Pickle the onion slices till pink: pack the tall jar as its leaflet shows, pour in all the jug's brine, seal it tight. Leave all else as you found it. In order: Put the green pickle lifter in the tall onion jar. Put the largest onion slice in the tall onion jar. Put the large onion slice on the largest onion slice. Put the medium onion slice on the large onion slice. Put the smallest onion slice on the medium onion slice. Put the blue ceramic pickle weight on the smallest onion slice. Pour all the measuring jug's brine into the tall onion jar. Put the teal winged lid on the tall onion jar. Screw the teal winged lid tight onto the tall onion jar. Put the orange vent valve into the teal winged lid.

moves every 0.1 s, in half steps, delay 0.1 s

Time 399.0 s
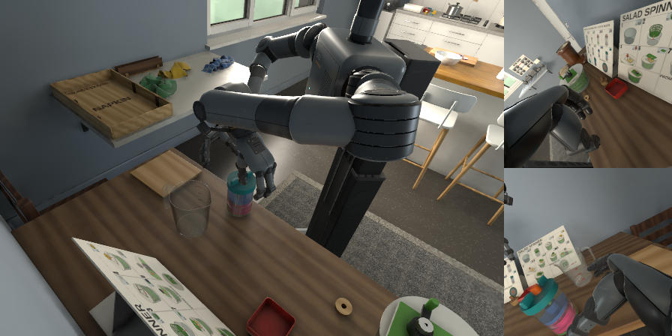C541 R492661443543543420412500453096t517487622i529606623m506607625r482607621e530608566 L517630377502600502430500572040t516482623i526425624m506425625r487460567e556557338

done
